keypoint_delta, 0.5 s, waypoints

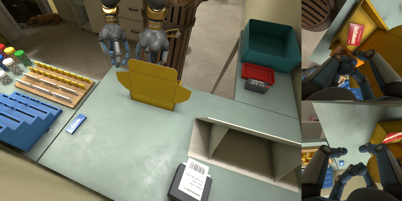R -180 532 612, 0 87 -49, 43 -44 -78, 55, tips 0 -32 179, 42 0 179, 0 42 179, 25 0 114. L 3 493 533, -8 98 -17, 91 1 -41, 50, tips 0 18 181, -9 0 161, 0 -52 188, 25 0 114. Base. Camera 1463, 1 82 58, 100 -1 0

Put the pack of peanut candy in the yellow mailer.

R500500500498502503502498496i500500501m500501500r500500500 L526546477500501523523503502t500490495i500500499m500515497r500500500 B500500500
